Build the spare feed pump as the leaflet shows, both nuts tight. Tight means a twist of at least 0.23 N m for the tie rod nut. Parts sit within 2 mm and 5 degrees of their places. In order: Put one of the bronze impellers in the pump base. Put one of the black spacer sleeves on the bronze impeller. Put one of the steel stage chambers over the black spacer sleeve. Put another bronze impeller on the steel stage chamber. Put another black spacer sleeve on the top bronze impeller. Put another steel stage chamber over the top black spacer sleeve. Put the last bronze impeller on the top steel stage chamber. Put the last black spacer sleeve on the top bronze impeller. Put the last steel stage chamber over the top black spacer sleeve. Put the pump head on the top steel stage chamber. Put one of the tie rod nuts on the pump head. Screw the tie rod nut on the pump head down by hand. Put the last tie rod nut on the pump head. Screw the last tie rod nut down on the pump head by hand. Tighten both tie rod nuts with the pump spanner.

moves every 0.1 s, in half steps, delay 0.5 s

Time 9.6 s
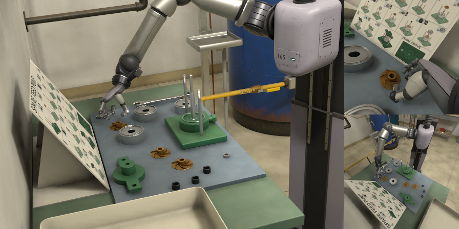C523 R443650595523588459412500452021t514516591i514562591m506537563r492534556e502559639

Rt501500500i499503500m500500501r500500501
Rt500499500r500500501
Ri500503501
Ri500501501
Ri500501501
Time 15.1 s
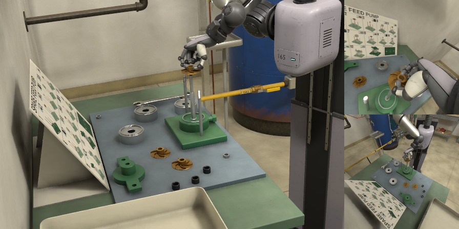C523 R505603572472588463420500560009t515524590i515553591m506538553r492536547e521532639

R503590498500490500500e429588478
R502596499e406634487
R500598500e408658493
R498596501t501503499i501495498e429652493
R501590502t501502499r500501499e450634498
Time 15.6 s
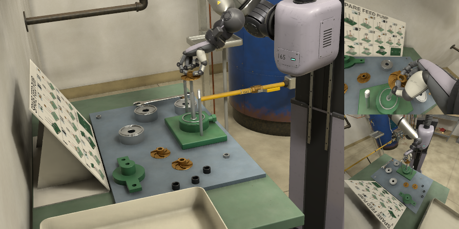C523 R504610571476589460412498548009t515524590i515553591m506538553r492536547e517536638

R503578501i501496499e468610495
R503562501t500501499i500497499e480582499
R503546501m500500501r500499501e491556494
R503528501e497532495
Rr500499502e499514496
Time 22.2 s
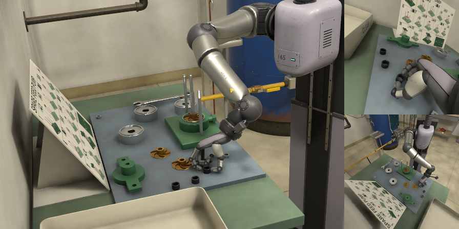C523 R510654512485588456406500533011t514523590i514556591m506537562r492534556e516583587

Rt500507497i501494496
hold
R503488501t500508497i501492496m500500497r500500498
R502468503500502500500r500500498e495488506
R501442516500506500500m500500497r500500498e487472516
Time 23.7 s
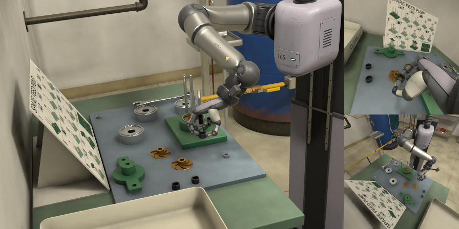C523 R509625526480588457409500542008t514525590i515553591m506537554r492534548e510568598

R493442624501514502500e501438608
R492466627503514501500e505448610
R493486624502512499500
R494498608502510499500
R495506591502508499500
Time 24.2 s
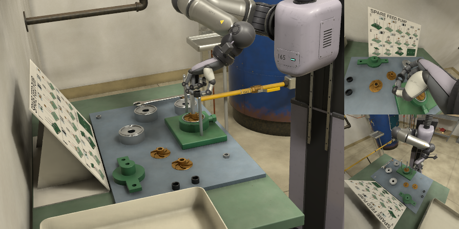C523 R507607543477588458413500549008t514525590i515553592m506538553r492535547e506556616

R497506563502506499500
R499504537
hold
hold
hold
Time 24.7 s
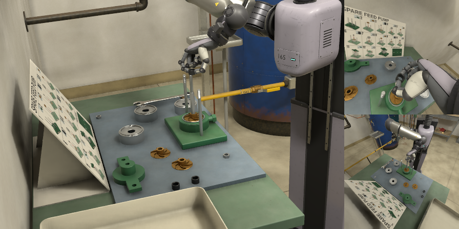C523 R505603568474588461417500555008t514525590i516553592m506538553r492536547e506550637

hold
hold
hold
hold
hold
R503504498
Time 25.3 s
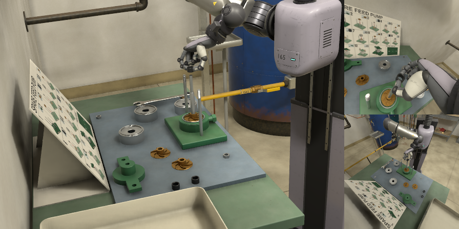C523 R505603571474588461417500556008t514525590i516553592m506538553r492536547e506551641

R504508499
R504522499
R502536499
R502556499
R502572499e479542480
R502584499t502507498e466580479
R502588499e460610484
R502588499e465620488
R503586501e476612490
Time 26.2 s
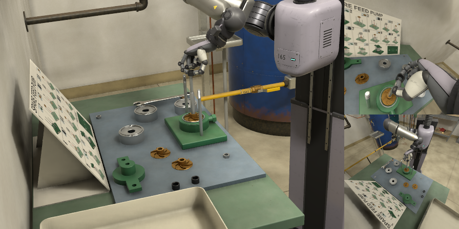C523 R505609571474588461417500556008t514525590i516553592m506538553r492536547e505552639

R504580499e483596497
R503570498e490578500
R503554498e496560498
R503540498
hold
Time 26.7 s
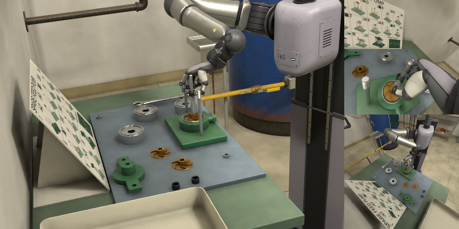C523 R505628571474589461417500556008t515524591i516552592m506538553r492536547e499571636

hold
R503504498
hold
hold
R503500498t500506498i500493497
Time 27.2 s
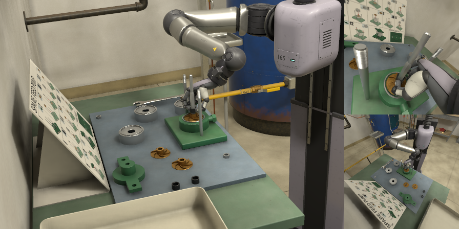C523 R505637571474588461417500556008t515524591i516552592m506538553r492536547e498583636

R503498498t500502499i500498499
Rt500499500i500501500
R503492498t500498500i501502500
R502474499t499496500i500503500
R502450499t500495501i500504500
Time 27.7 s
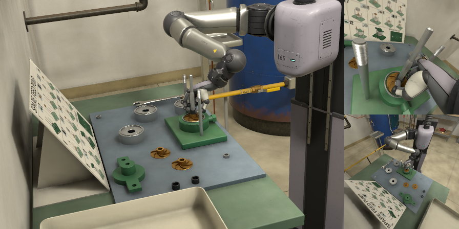C523 R505637571474588461417500556008t515524591i515552592m506538553r492536547e498583635

R502420499t498489501i498512500m500499504r500499504
R503396501t498485505i498519506m500500505r500498505
R503378501t499484510i498522513m500500505r500499506e513416513
R500370500t499481511i499523510m500500505r500499505e521392520
R485372503t502482507e532384532
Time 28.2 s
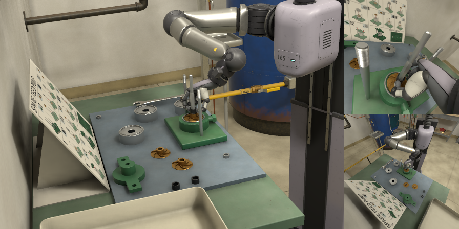C523 R505634571474588461417500556014t515521591i515556592m506538553r492536547e498581636

R466386507t500489503m500499503e538394549
R433420515e533434565
R407462527t499498500
R402510545
R414548562
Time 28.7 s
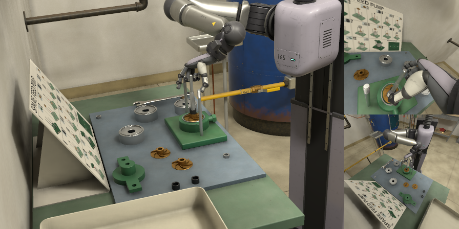C523 R504611571474588461417500556055t513495603i513588604m506537560r492534555e500565639

R433572575
R450584583
R458590587m500500501
R461592588
R461594588
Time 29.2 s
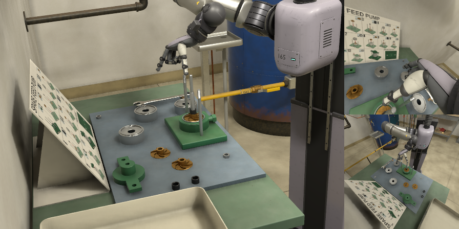C523 R488605578474589461418501557061t513489603i513589604m506536562r492533555e505560654

R462592587
R465588583
R467580576
R474568564
R477554552
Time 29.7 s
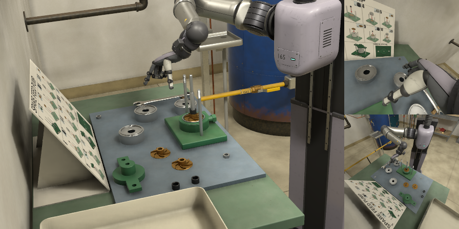C523 R478623595474588461417500556061t513489603i513589604m506536563r492533555e510575673

R487536533
R492518517
R497508507
hold
hold
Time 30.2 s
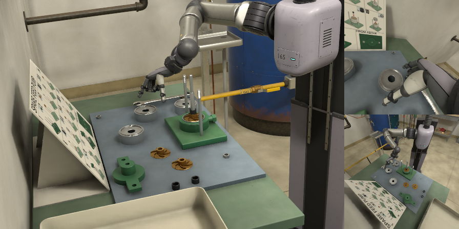C523 R471638610474588461417500556061t513489603i513589604m506536563r492533555e519585685

hold
R497508488
R491518480
R485526471
R484528470
R487524475
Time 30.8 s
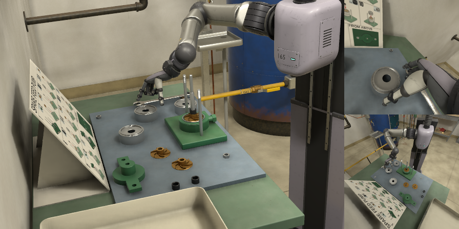C523 R470641612474588461417500556061t513489603i513589604m506536563r492533555e521587687

R491518480
R494510487
hold
hold
hold
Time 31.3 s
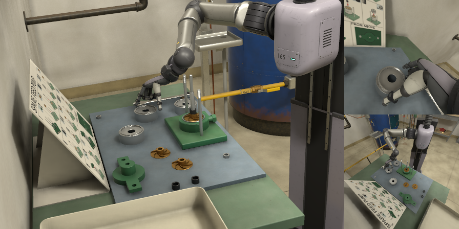C523 R467646608474589461417500556061t513489603i513589604m506536563r492533555e515583681

hold
Rt500505501i500495501
hold
Rt500505501i500494501
Rt500506498i500493496
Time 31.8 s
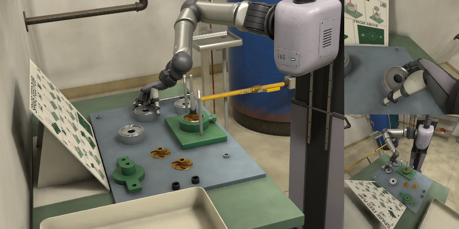C523 R466647606474588461417500556057t513492604i513586605m506536563r492533555e513582678

Ri500494497
Rt499509502i500491502m500500499
Rt500518504i500483505m500500497r500500498
Rt501525503i501475503
R502488499i502475501m500500497r500500497
R503468498t502526500i502474498m500500497
R507434493r500500498
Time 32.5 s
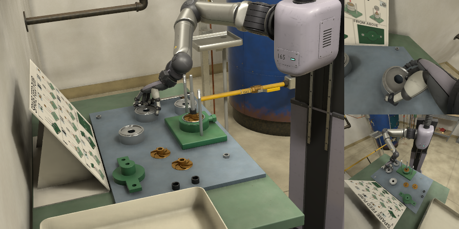C523 R466647606474588461417500556051t512496604i512582604m506536562r492533555e513582678

R516400484m500500497r500500498
R531380474
R548374460m500500497r500500498
R561376448
R570382440m500500498r500501498e472448456
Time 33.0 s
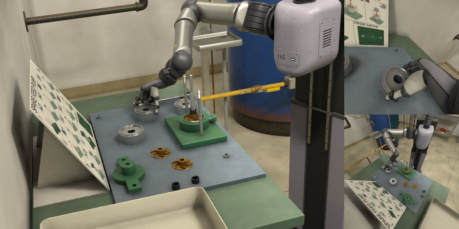C523 R467643606474589461417500556049t512497605i513581605m506536558r492534552e514582680

R575386436
R578390434
R582394429m500501499r500501499
R587402426
R591422421
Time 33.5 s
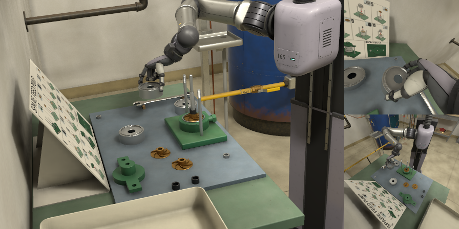C523 R477617597474588461418500557049t513497605i513581604m506536554r492534549e512576677

R593448419t502525500r499501499e500406393
R587474426e513408399
R573492437e519422412
R554502455
R533502475
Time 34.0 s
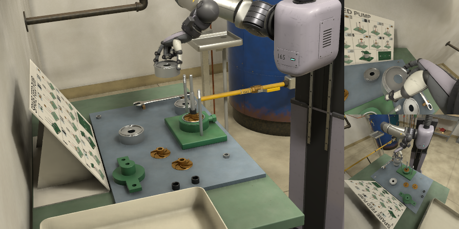C523 R494598583474588461418500557050t513497605i513581604m506537553r492535548e507559661

hold
hold
R503498498
hold
hold
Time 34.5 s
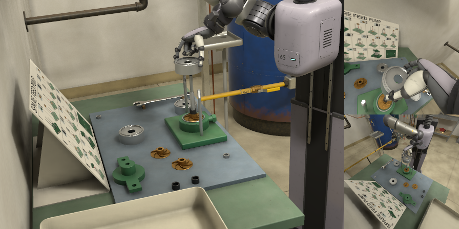C523 R505597573474588462418500557050t513497604i513581604m506537553r491536547e510545644

R502500499502500499500
R502506499502500496500
R502522499
R502540499
R502562499
R502578499
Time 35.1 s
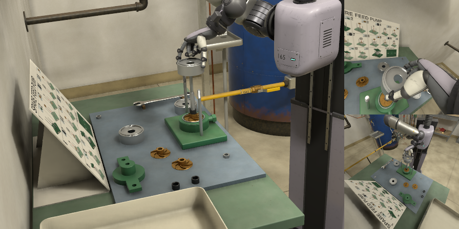C523 R506597572474589462417500556050t513497604i513581604m506537553r491536547e510545643

R502588499e474544469
R502594499e455590473
R503596501e446628481
R503596501e453644484
R503588501e468628488
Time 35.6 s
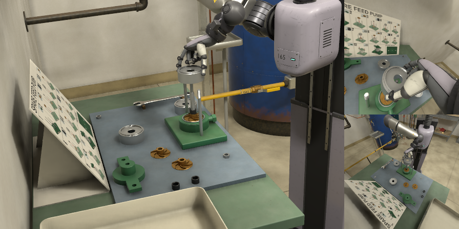C523 R505608572475589462418501557050t513497604i513581604m506537553r491536547e508547641

R503578501e481604494
R503560501e491574497
R503542501e496550498
R503524501
hold
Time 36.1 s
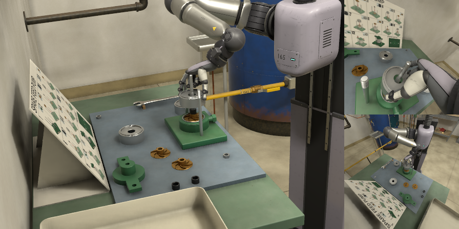C523 R505626572476589462417501556050t513497604i513581604m506537553r491536547e499569636

hold
hold
hold
Rt501519501i500480500
Rt500506501i500493501
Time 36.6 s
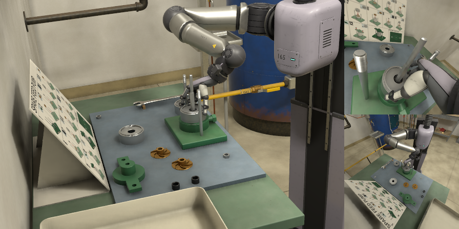C523 R505634572475589462418501557050t513497604i513581604m506537553r491536547e498579636

R502498499t500499500i500501501
R502494499t500498500i500502501
R502476499t500497500i500503501
R502452499500496500500t500496500i500503500
R502420499500494500500t500496499i500504499m500499504r500499504
R502396499500490500500t500499499m500499506
R502378499500490500500m500499507r500499504e519416531
R502374499500486500500i500502499m500500505r501499504e529398536
R500384490495482503500m500500504r501499504e532406539
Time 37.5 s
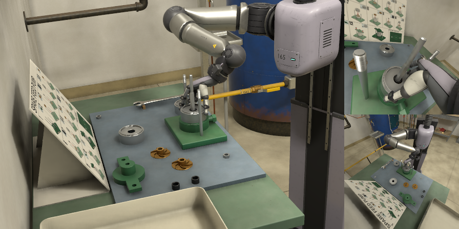C523 R505633572475589462417501556056t513493604i513585605m506537553r491536547e498578637

R499404481487476506500r500499504
R495426472480470509500
R492444464476466511500r500500501
R490454461474464511500
R491458458474462511500
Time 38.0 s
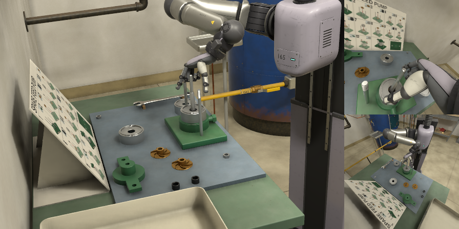C523 R505611572478589460414501550057t513491603i513585605m506536560r492534552e502562643

R491460458474462511500
R491460458472464512500
R491460458472464512500
R491460458472464512500
R489460459473464514500
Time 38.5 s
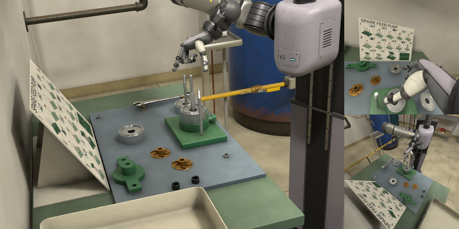C523 R504598565484581444405502530056t513491603i513584605m506536562r492534555e504560652

R489460459473464514500
R490462461475466513500
R492466467478470510500
R496478476485478506500
R498486487
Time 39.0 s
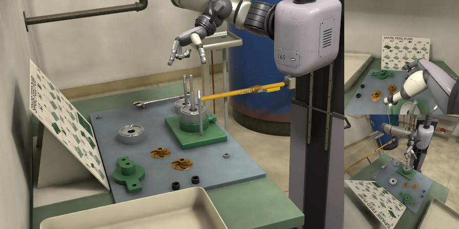C523 R502590556495568427400498505057t513491603i513584605m506536562r492534555e505564659

hold
hold
hold
R502500499
hold
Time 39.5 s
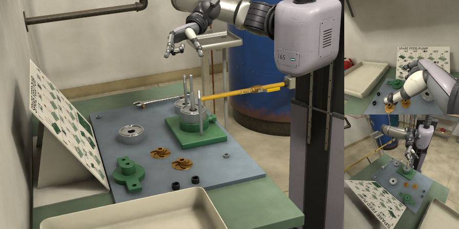C523 R500583549506556418402490486057t513491603i513584605m506536562r492534555e505567662

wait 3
R503500498
R507502495502496499500
R513506491505492497500
R520508486507488493500
R528510481509484492500
R536512478509478489500
R543512475510472486500
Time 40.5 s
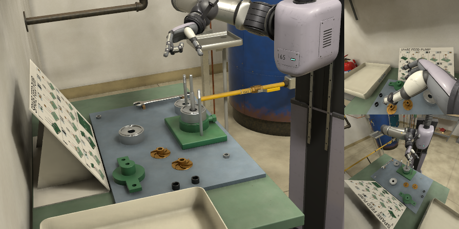C523 R501583549508556417402490483057t513491603i513585605m506536562r492534555e505568662

R551510472510468483500
R561504468509464482500
R566498465507460478500
R573490462503458476500e497478471
R575478461498458472500e498474470
